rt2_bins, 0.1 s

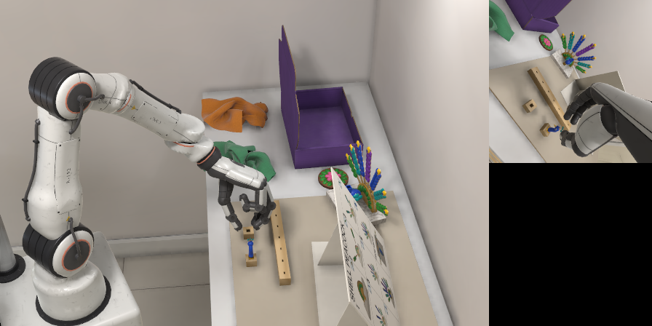R 523 44 134, -12 -39 -91, 98 -22 -3, 24, tips 22 43 175, 33 89 177, 9 89 177, -14 57 92, -30 56 83. Base. Camera -25 -1166 1440, 32 70 -64, 90 -44 -3

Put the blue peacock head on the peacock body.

0 127 127 120 128 128 126 204 128 123 130 129 131 129 128 131 129 128 128 130 128 128 130 128 128 128
